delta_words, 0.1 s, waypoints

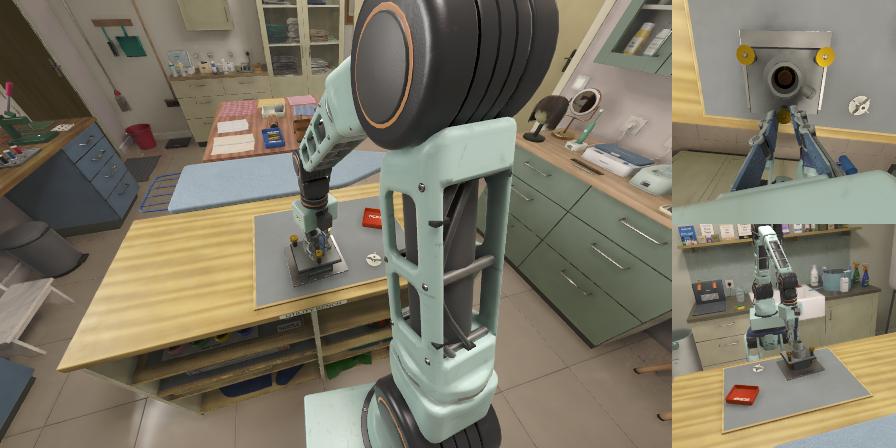R -51 525 435, -1 100 0, 81 1 59, 23. Base. Camera 649, 0 69 72, 100 0 0

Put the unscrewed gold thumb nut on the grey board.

R up 4 ccw 24 close 6 B500500500
